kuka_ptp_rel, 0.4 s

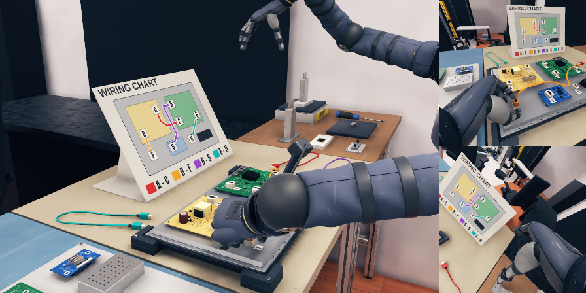R joints 102 32 -63 86 -112 101 -134, 606 -165 340, 0 0 -100, 100 0 0, 96, tips 15 -12 123, 21 106 124, 4 106 125, -13 107 122, -28 104 102. L joints 68 82 -81 75 144 -58 -31, 506 453 63, -12 -60 -79, -97 24 -4, 14, tips 15 -26 125, 15 -67 126, 7 -43 73, -10 -40 66, -21 -40 59. Torso joints 637. Camera 383 1068 425, 26 -91 -31, -96 -28 0

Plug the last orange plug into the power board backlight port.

R: PTP_REL {A1 -0.02, A2 0.09, A3 0.03, A4 0.07, A5 0.03, A6 -0.01, A7 -0.01}
L: PTP_REL {A1 4.67, A2 1.32, A3 3.51, A4 2.22, A5 -5.40, A6 -3.93, A7 8.02}
L: GRIP(14.0)
L: SET_little({little_x 0.6, little_y 0.5, little_z 1.1})
